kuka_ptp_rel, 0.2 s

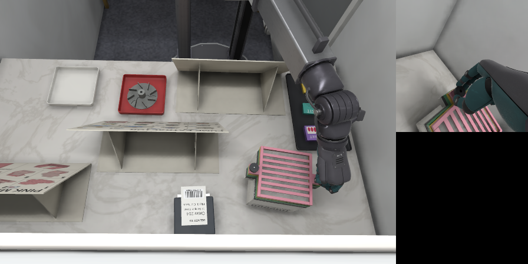R joints -13 92 255 2 -56 -3, 869 204 195, 0 -1 -100, 96 27 0, 18, tips 15 31 122, 23 64 123, 6 66 122, -8 29 64, -17 31 56. Torso joints 704. Base. Camera 1035 -163 902, -40 4 -92, 4 100 3

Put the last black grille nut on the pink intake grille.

PTP_REL {A1 0.13, A2 -0.07, A3 -1.4, A4 0.09, A5 0.07, A6 -0.15}
GRIP(3.9)
